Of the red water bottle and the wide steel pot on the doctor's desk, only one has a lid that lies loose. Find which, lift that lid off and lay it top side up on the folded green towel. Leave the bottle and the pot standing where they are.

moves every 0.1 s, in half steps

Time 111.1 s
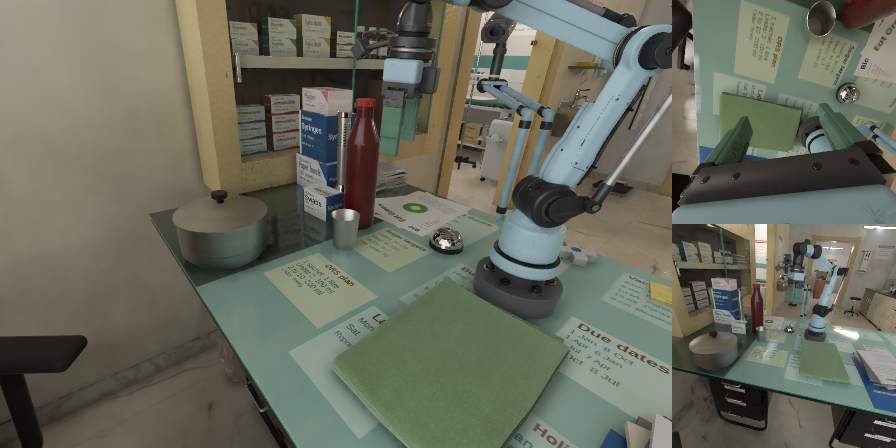C525 R527531392498600505544497590094

R500500500500500500472
R480506509502500504500
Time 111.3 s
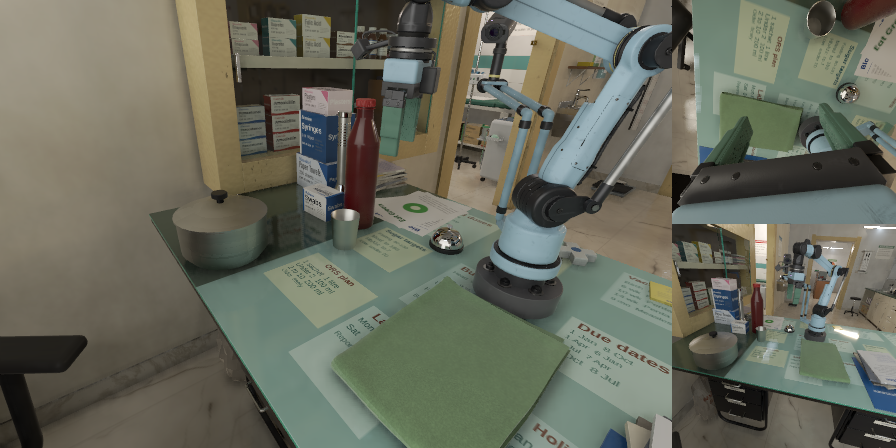C525 R527531392498600505544497590094

R451514520504500510500
R419524531507498516500
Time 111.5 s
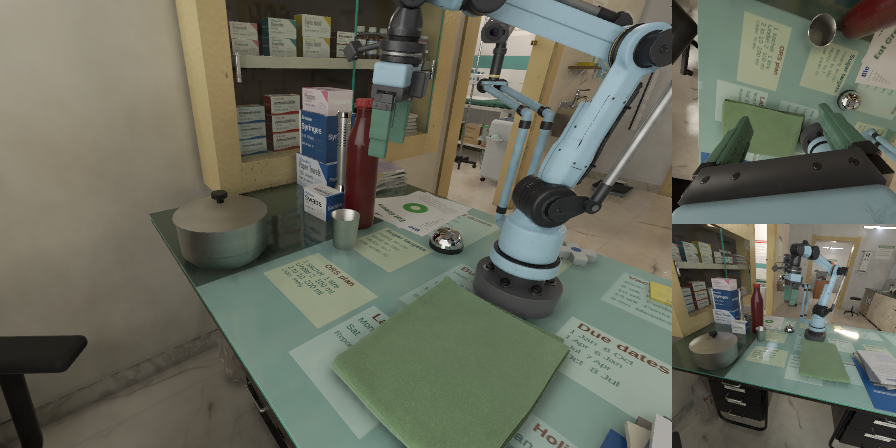C525 R521533394494600506544497590085

R399530538507498520500
R385534544507498522500
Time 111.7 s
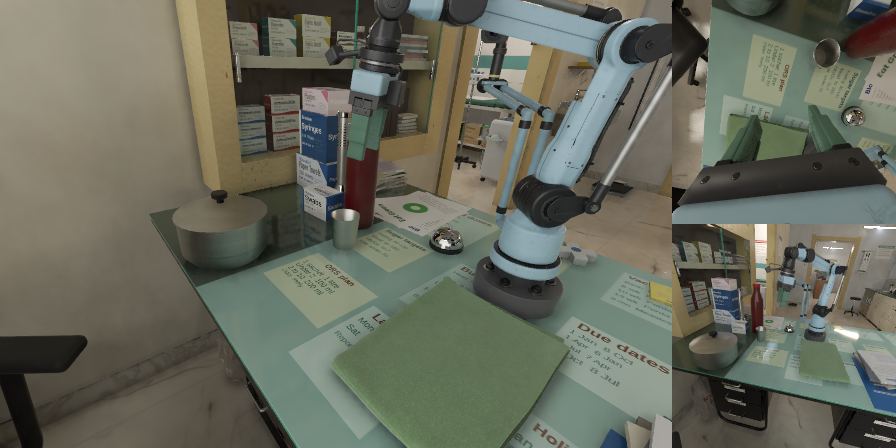C525 R510536398487599509543498590066

R383534544509498522500
R381534544511498524500
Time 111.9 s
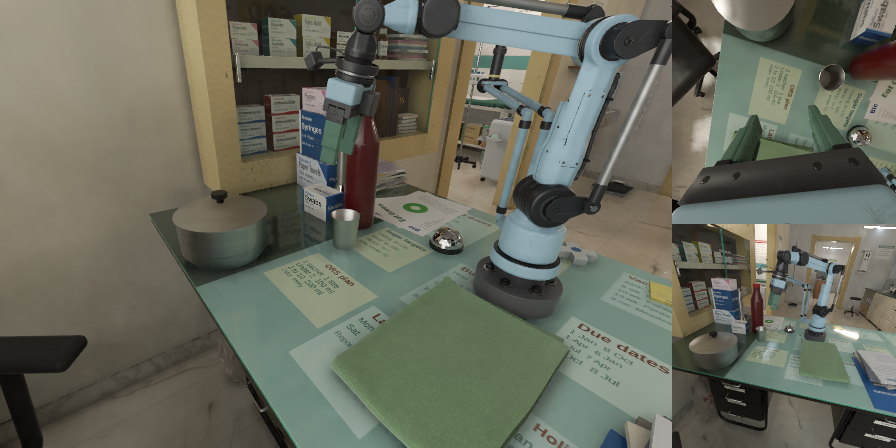C525 R498539403480597511543498590066

R381534544509496524500
R382534546509496524500
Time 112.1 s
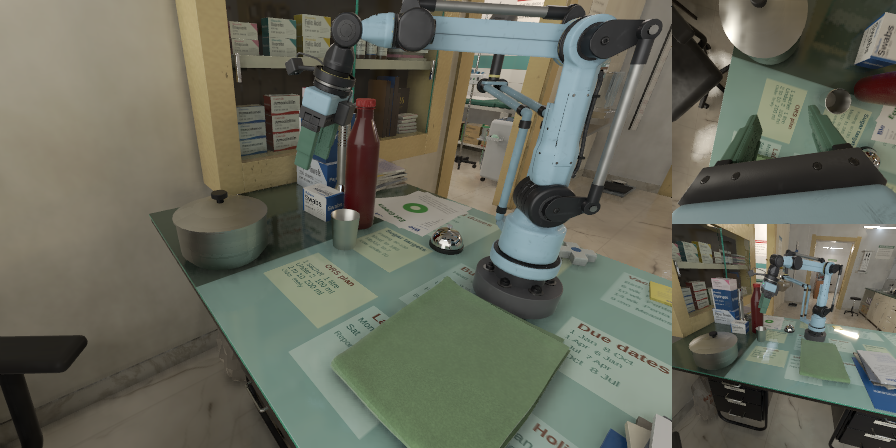C525 R487543407473595514542499591066

R382534546509498524500
R381534544511498524500
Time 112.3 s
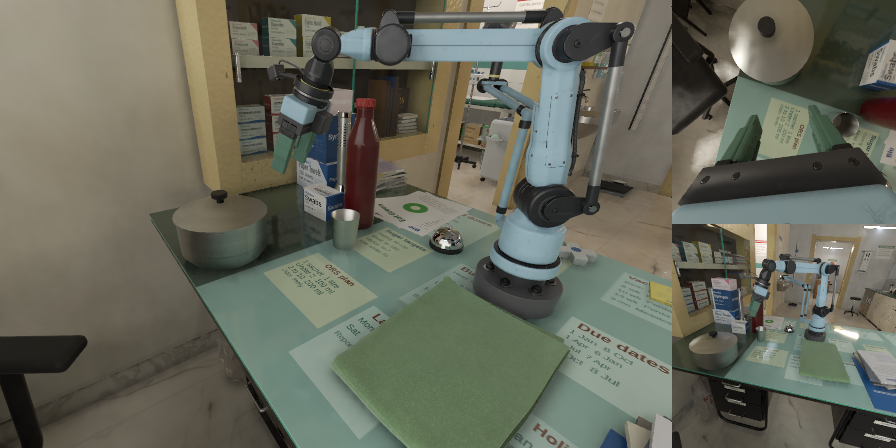C525 R475546411465592516541499591066

R381534544509498524500
R385534544509498524500
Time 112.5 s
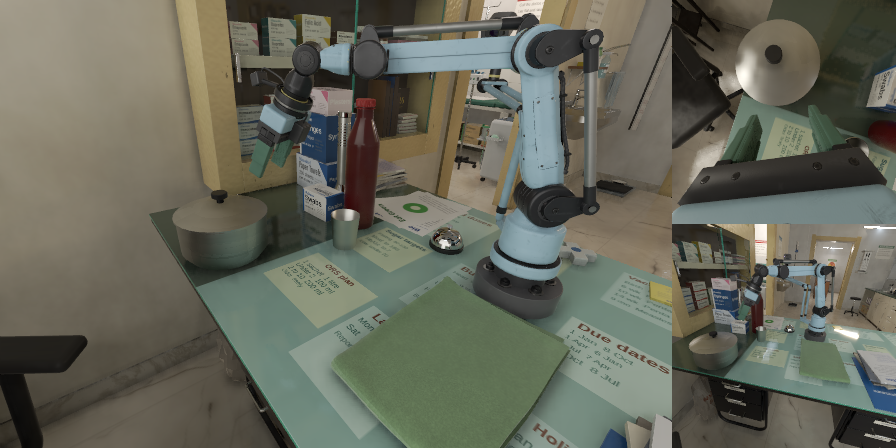C525 R463550416458589519540500591066

R391536542509498524500
R403536537509498522500
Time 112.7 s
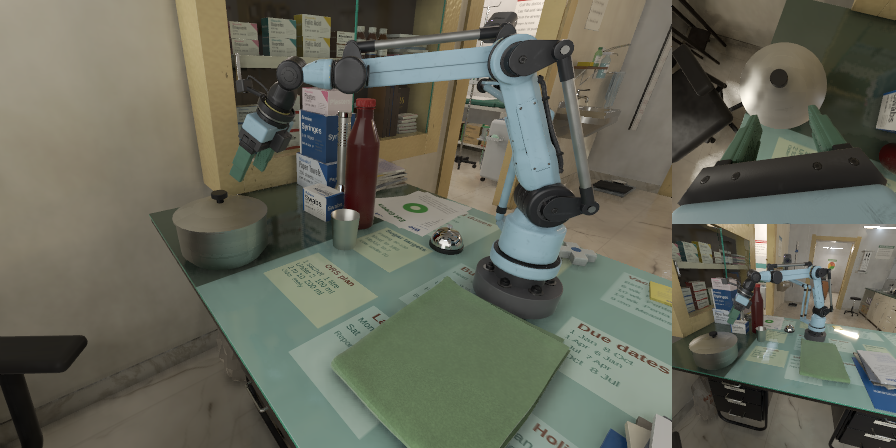C525 R453553420452585521540500592066

R419534531507498518500
R439530524504498512500
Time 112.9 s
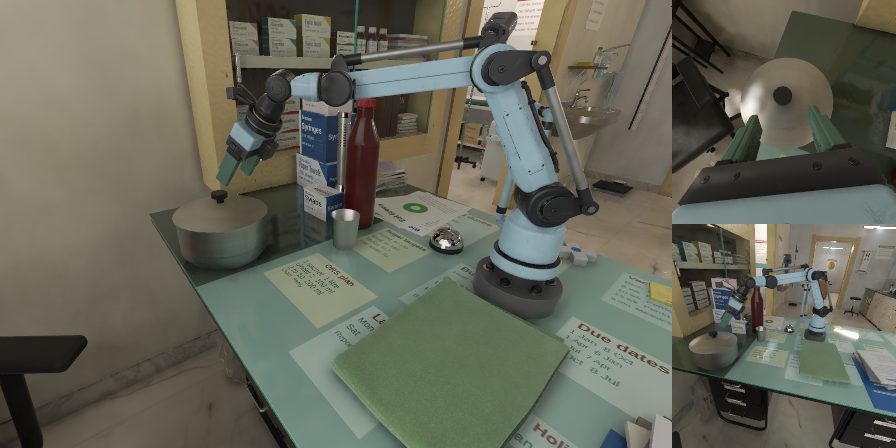C525 R445557423447582522539500592066

R457526518
R476518509
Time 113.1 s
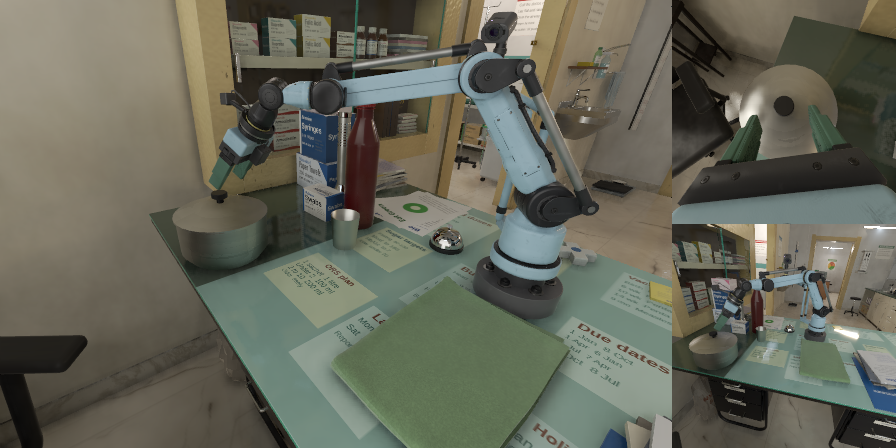C525 R441559424446581523539500592066

R490508504
hold
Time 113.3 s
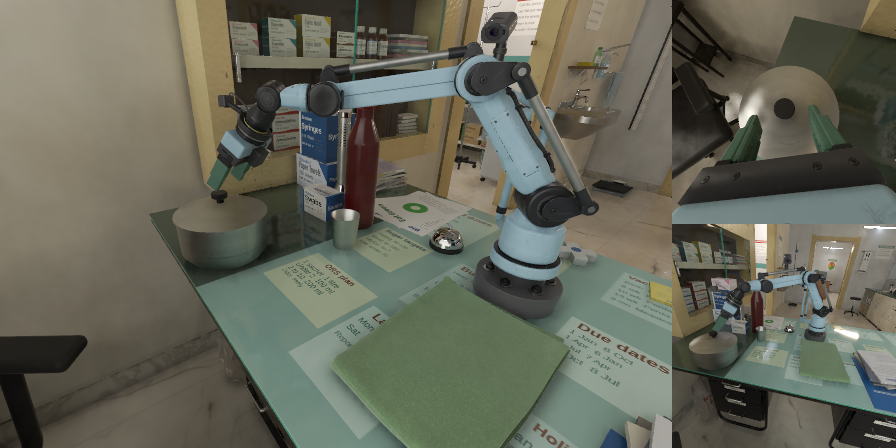C525 R441560425446581523539500592066

hold
R498502500
R488516504
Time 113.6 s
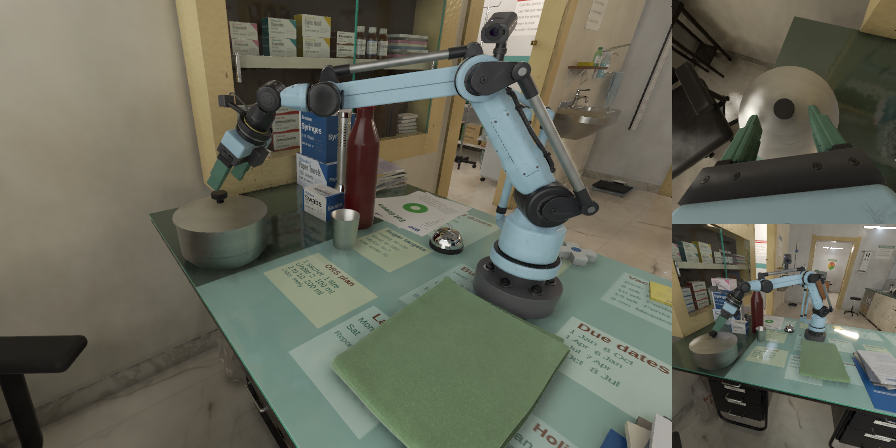C525 R441560425446581523539500592066

R476530511
R470538513
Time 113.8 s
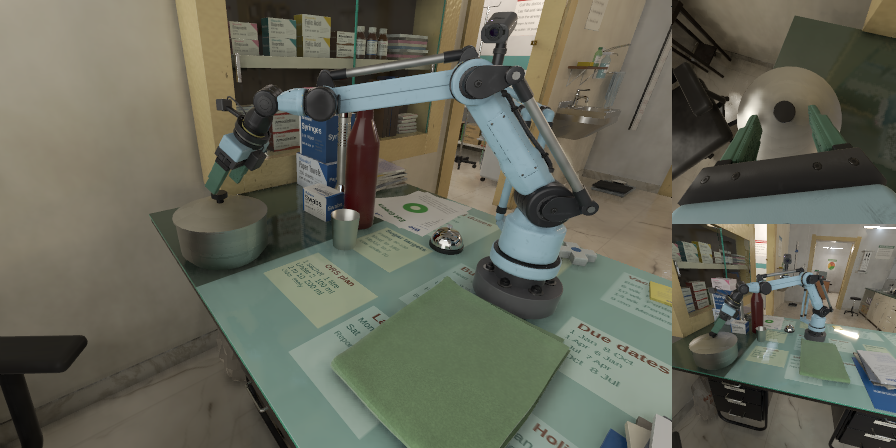C525 R438563425446581523539500592066

R472536513
R478530511
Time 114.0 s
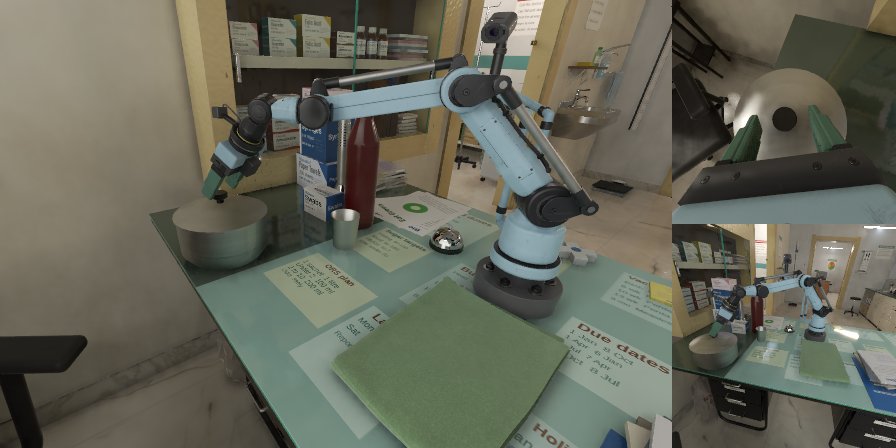C525 R436566427446581523539500592066

R484522509
hold
